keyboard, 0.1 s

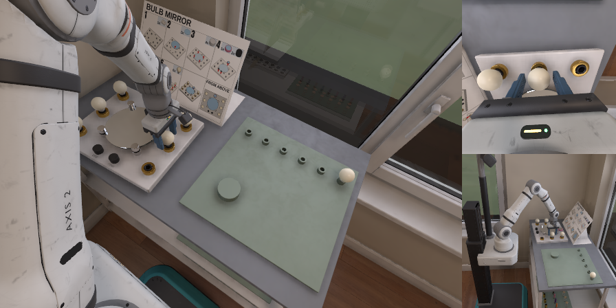R -150 593 453, 0 100 0, -44 0 -90, 57. Base. Camera 671, 7 82 56, 100 -8 0

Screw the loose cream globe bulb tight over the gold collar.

> w1 q12
